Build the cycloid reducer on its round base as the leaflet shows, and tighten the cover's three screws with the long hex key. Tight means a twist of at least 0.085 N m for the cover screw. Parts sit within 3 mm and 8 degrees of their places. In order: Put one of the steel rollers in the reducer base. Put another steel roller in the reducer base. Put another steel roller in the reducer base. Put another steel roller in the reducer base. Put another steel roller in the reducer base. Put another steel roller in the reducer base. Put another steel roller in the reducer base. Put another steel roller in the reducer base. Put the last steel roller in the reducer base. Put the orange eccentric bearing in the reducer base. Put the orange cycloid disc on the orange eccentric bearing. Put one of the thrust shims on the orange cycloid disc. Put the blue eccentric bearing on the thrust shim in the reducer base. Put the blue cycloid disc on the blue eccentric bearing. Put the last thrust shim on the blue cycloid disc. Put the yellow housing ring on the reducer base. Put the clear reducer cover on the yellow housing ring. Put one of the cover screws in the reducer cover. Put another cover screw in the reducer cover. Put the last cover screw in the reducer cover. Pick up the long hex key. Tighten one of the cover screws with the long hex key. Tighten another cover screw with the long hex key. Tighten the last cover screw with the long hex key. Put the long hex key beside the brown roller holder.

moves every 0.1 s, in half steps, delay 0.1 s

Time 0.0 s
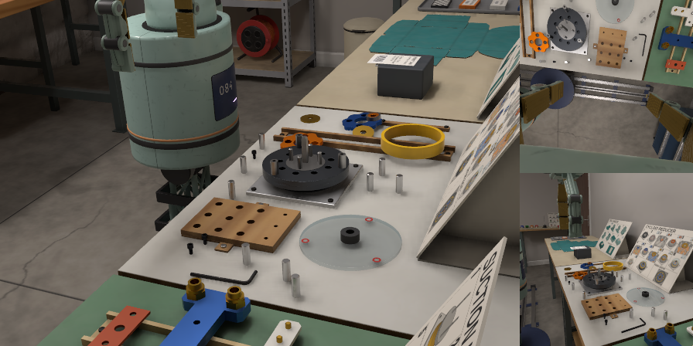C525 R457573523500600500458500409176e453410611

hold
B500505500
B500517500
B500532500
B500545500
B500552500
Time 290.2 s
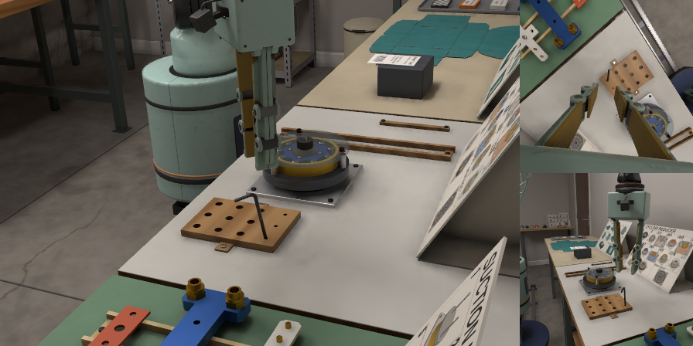C525 R495603494500600500467500595040e477470600

hold
hold
hold
hold
hold
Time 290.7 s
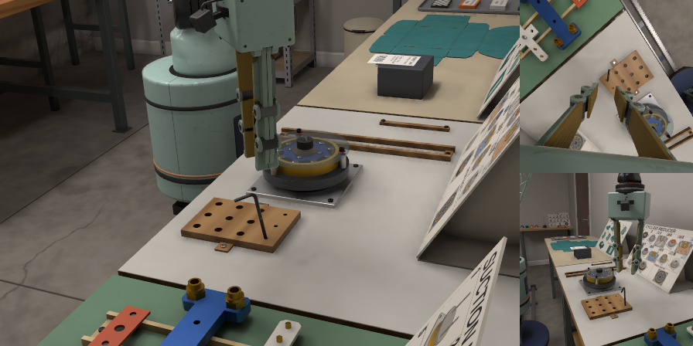C525 R495603494500600500467500595040e477470600

hold
hold
hold
hold
hold
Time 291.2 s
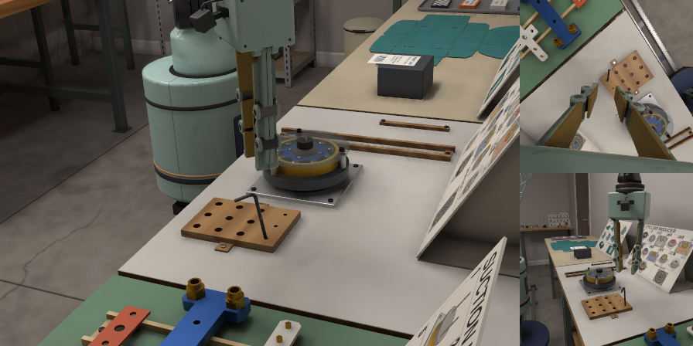C525 R495603494500600500467500595040e477470600

done
